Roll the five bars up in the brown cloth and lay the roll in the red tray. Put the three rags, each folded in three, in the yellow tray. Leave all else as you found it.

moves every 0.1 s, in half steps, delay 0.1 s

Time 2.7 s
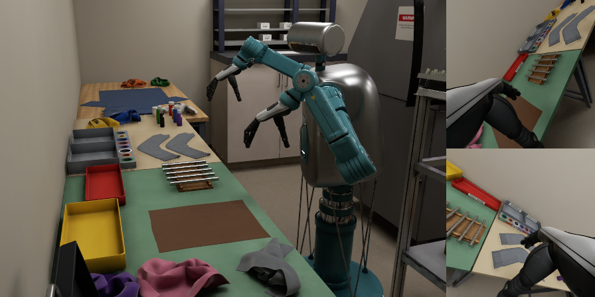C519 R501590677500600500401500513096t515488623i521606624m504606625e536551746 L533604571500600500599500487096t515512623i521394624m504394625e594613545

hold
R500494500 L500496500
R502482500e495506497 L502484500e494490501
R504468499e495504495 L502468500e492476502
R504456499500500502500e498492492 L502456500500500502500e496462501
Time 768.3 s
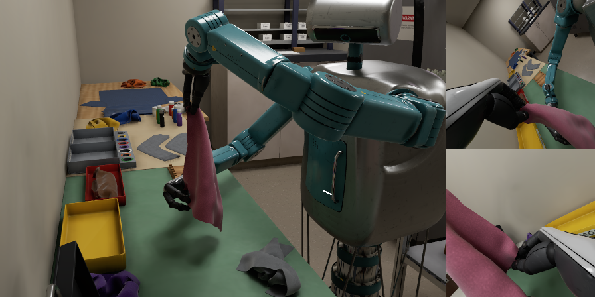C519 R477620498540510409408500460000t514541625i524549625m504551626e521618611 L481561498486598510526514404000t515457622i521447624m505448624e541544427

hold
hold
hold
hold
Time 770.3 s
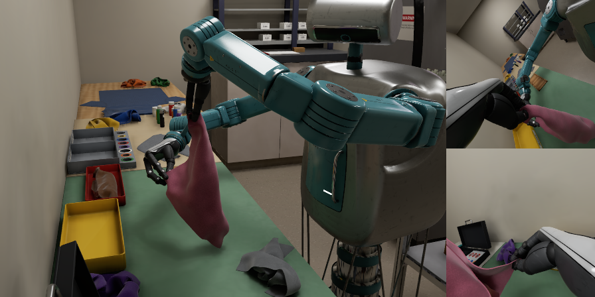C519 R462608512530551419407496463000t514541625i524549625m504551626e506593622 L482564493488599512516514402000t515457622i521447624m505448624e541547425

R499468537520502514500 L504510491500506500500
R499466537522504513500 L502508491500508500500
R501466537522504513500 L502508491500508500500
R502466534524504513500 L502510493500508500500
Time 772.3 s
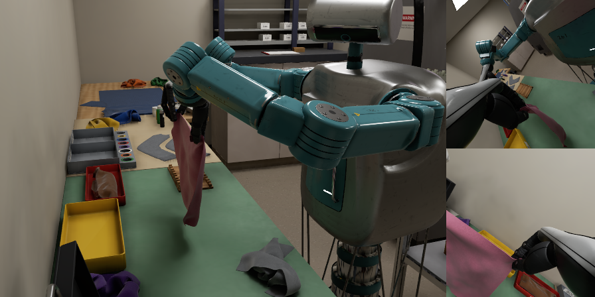C519 R466576543485596478406479473000t514541625i524550625m504551626e503562629 L484575488491598515488514402000t515457622i521446625m505448624e539556426

hold
hold
hold
hold
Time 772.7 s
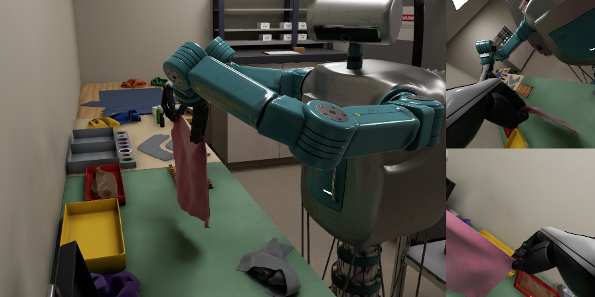C519 R466576543485596478406479473000t514541625i524550625m504551626e503562629 L484575488491598515489514402000t515457622i521446625m505448624e539556426

hold
hold
hold
hold
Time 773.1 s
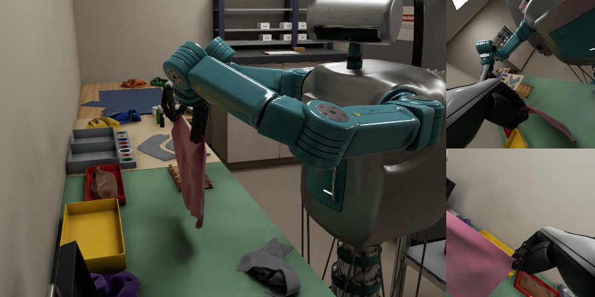C519 R466576543485596478406479473000t514541625i524550625m504551626e503562629 L484575488491598515489514402000t515457622i521446625m505448624e539556426

hold
hold
hold
hold
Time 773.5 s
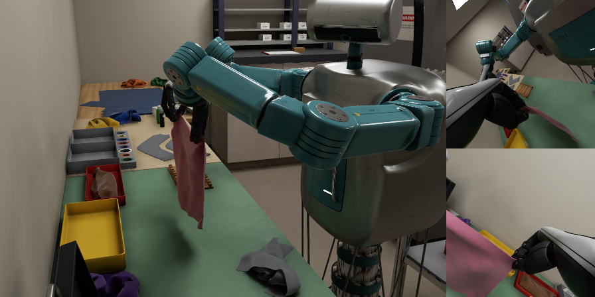C519 R466576543485596478406479473000t514541625i524550625m504551626e503562629 L484575488491598515489514402000t515457622i521446625m505448624e539556426

hold
hold
hold
hold
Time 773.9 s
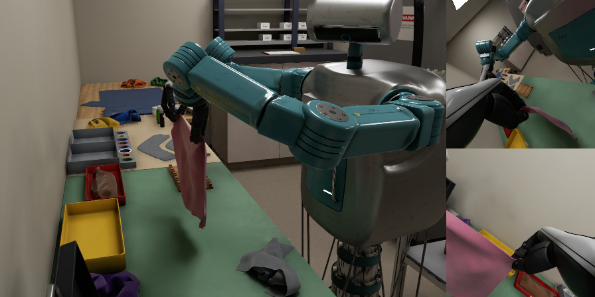C519 R466576543485596478406479473000t514541625i524550625m504551626e503562629 L484575488491598515489514402000t515457622i521446625m505448624e539556426

hold
hold
hold
hold
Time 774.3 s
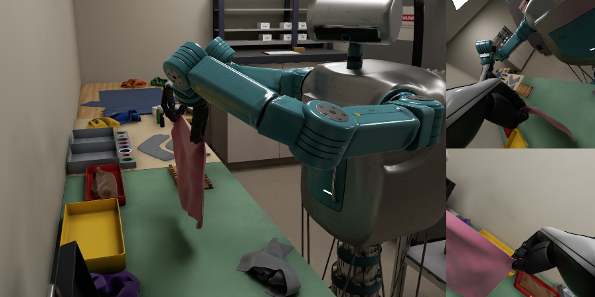C519 R466576543485596478406479473000t514541625i524550625m504551626e503562629 L484575488491598515489514402000t515457622i521446625m505448624e539556426

hold
hold
hold
hold
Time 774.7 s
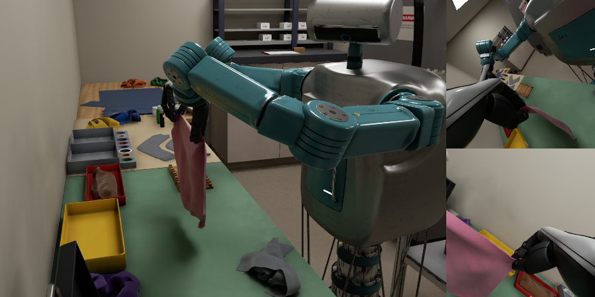C519 R466576543485596478406479473000t514541625i524550625m504551626e503562629 L484575488491598515489514402000t515457622i521446625m505448624e539556426

hold
hold
hold
hold
